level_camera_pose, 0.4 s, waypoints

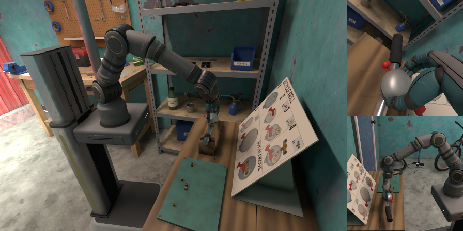R 140 397 655, -1 100 -2, 57 2 82, 49, tips 13 7 104, 20 69 105, 5 69 105. Base. Camera 506, -3 50 86, 100 7 0
R535599414499600498557502582049t500500500i500500500m500500500 B500500500

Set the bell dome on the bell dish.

R535599414498600499600502505035t502521497i499489499m500490498
